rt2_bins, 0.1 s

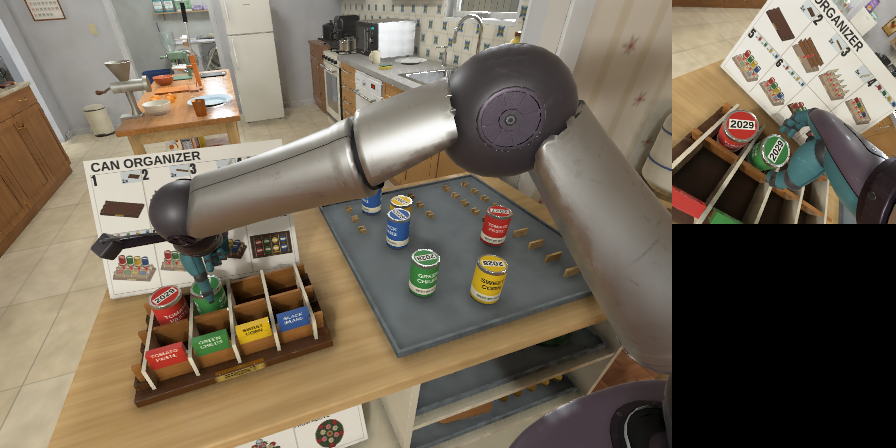R 524 493 115, 0 1 -100, 99 10 0, 65, tips 15 7 124, 24 87 126, 6 87 125, -10 40 64, -21 38 58. Base. Camera 32 382 528, 79 -22 -57, -30 -95 -5

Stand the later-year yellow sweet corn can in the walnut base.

0 124 110 131 128 128 118 71 128 128 128 128 128 128 128 128 128 128 128 128 128 128 129 128 128 128
